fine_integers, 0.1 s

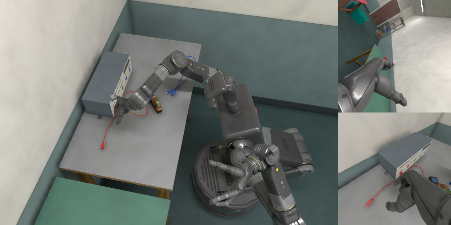R 683 -17 960, 44 28 -85, 20 -96 -21, 36, tips 15 9 124, 15 78 125, 6 43 74, -10 40 66, -22 39 59. L 332 434 1225, 98 -6 16, -9 -98 17, 96, tips 15 12 123, 21 -106 124, 4 -106 125, -13 -107 122, -28 -104 102. Base. Camera 501 745 2056, -5 -57 -82, -100 8 1
68257,-1746,95998,-27897,-2154,-6970,3603,1524,944,12447,1544,7759,12543,643,4334,7373,-1009,3979,6608,-2159,3913,5928,33220,43378,122521,19211,1054,22525,9600,1501,1198,12309,2112,-10566,12424,397,-10619,12530,-1257,-10690,12154,-2815,-10436,10223,0,0,0

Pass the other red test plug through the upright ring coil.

69648,-886,94891,-27320,-4523,-7039,2097,1524,2044,12447,1544,6559,12543,644,4335,7384,-1014,3971,6609,-2134,3916,5933,33244,43386,122502,19199,1081,22517,9600,1501,1195,12310,2112,-10563,12425,397,-10616,12531,-1257,-10691,12154,-2816,-10435,10223,-2,13,-1
